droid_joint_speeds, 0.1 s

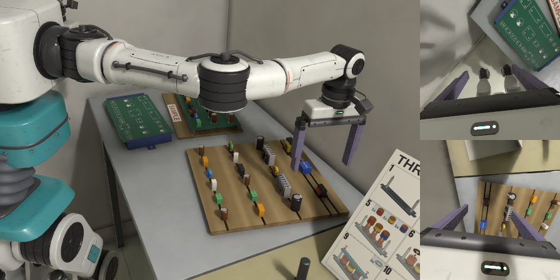R joints 84 108 -88 66 -87 88 112, 179 -758 112, 0 0 -100, -43 90 0, 128. L joints 148 -1 -135 112 -30 47 -119, 345 22 176, 0 0 -100, 0 -100 0, 128. Torso joints 348. Base. Camera -607 -643 643, 82 17 -54, 23 -97 3

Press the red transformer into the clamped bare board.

[-0.02, -0.08, -0.14, -0.18, 0.08, -0.14, -0.11, 0.00, 0.00, 0.00, 0.00, 0.00, 0.00, 0.00, 0.00, 0.00, 0.000, 0.000, 0.000, 0.00]
